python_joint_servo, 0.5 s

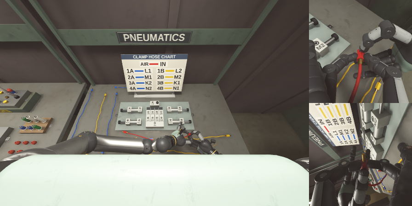R joints 22 65 -119 106 70 12 -121, 323 -239 140, 80 55 -22, -30 6 -95, 9, tips 0 -7 129, 23 78 145, 0 19 130, -23 79 145. L joints 28 18 -97 105 13 -35 135, 310 -224 142, 35 -78 -51, -83 -51 21, 8, tips 0 14 144, 23 -90 139, 0 -12 145, -23 -90 139. Torso joints 926. Base. Head 0 57. Camera 122 -2 819, 54 0 -84, 0 -100 0
right.servo_j([0.382, 1.142, -2.084, 1.844, 1.213, 0.210, -2.120])
right.gripper.move(0.009)
right.move_thumb(0.000, -0.007, 0.129)
right.move_index(0.023, 0.078, 0.145)
right.move_middle(0.000, 0.019, 0.130)
right.move_ring(-0.023, 0.079, 0.145)
left.servo_j([0.487, 0.318, -1.693, 1.833, 0.224, -0.604, 2.361])
left.gripper.move(0.008)
left.move_thumb(0.000, 0.014, 0.144)
left.move_index(0.023, -0.090, 0.139)
left.move_middle(0.000, -0.012, 0.145)
left.move_ring(-0.023, -0.090, 0.139)
torso.move(0.926)
base.move(0.000, 0.000, 0.000)
head.move(0.000, 0.999)

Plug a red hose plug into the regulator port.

right.servo_j([0.383, 1.143, -2.084, 1.842, 1.213, 0.212, -2.118])
right.gripper.move(0.012)
right.move_thumb(0.000, -0.008, 0.129)
right.move_middle(0.000, 0.020, 0.130)
left.servo_j([0.487, 0.320, -1.693, 1.836, 0.224, -0.604, 2.361])
left.gripper.move(0.000)
left.move_thumb(0.000, -0.013, 0.130)
left.move_index(0.023, -0.087, 0.141)
left.move_middle(0.000, 0.025, 0.121)
left.move_ring(-0.023, -0.089, 0.139)
